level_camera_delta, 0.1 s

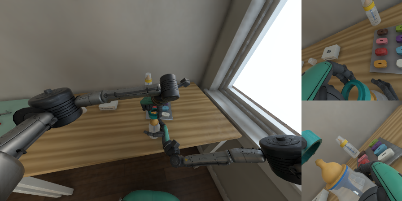R -7 498 332, -89 8 46, 46 -1 89, 80, tips 15 -1 124, 21 94 125, 4 94 126, -13 95 122, -27 92 108. L 14 373 321, 5 100 -6, 58 -8 -81, 51, tips 15 -11 125, 24 -78 125, 7 -78 125, -10 -42 56, -22 -42 51. Base. Head 4 38. Camera 573, 0 67 74, 100 1 0

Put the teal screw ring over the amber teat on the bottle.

R500500500500500500501t500500500i500500500m500500500r500500500l499503498 L507529498507489505485t503469494i498515497m500516496r500499500l501500500 B500500500
